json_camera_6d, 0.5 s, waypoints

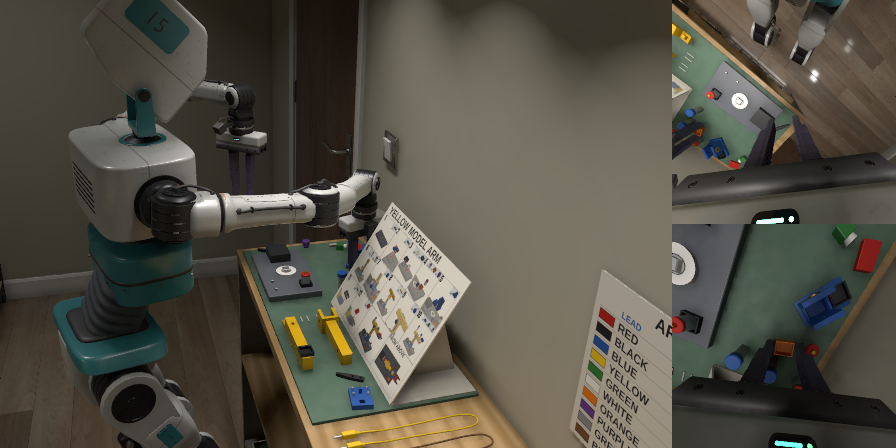R 68 129 1872, -3 92 40, 83 -20 51, 42. L -249 -88 1866, -3 91 41, -91 -19 36, 32. Base. Camera 1706, 3 -91 -40
{"right": {"position": [0.068, 0.129, 1.872], "rotation": [-0.551, -0.348, 0.759, 0.834, -0.199, 0.514], "gripper": 0.042}, "left": {"position": [-0.249, -0.088, 1.866], "rotation": [-0.407, 0.361, -0.839, -0.913, -0.187, 0.363], "gripper": 0.032}, "base": [0.000, 0.000, 0.000]}

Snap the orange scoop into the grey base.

{"right": {"position": [0.067, 0.131, 1.873], "rotation": [-0.551, -0.348, 0.759, 0.834, -0.202, 0.513], "gripper": 0.020}, "left": {"position": [-0.250, -0.088, 1.866], "rotation": [-0.407, 0.361, -0.839, -0.913, -0.187, 0.363], "gripper": 0.032}, "base": [0.000, 0.000, 0.000]}
